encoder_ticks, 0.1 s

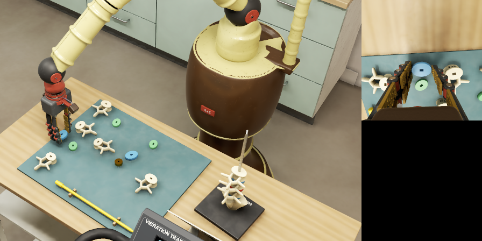R joints 27 43 19 72 0 45 64, 654 -316 48, 0 0 -100, -100 2 0, 45. Torso joints 191. Base. Camera 1500 678 1417, -60 -37 -72, -57 82 5
2355,2539,2269,2870,2050,2560,2773,45,191,0,0,2048

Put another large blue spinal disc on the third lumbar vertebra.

2354,2520,2260,2875,2050,2584,2774,41,191,0,0,2048
